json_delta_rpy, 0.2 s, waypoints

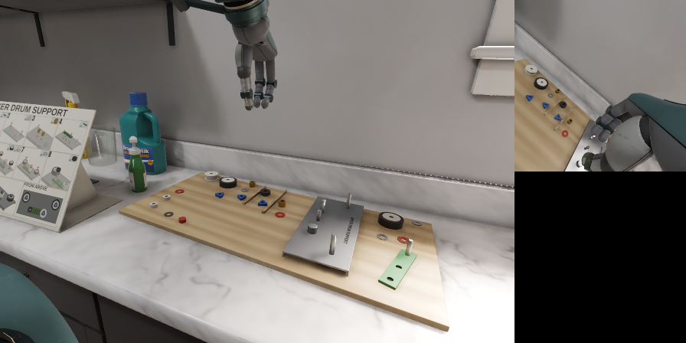R 511 73 315, 0 -1 -100, 99 14 0, 26, tips 16 26 124, 23 67 124, 7 67 124. Base. Camera 103 -232 362, 76 55 -34, 60 -80 3

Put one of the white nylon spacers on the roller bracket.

{"arm": {"position": {"x": 3.8, "y": 60.2, "z": -0.5}, "rotation": {"roll": 0.5, "pitch": 0.0, "yaw": 6.7}, "grip": 0.33, "thumb": {"thumb_x": -0.5, "thumb_y": -2.5, "thumb_z": 0.8}, "index": {"index_x": 0.5, "index_y": 3.8, "index_z": 1.1}, "middle": {"middle_x": 0.0, "middle_y": 2.1, "middle_z": 0.7}}}
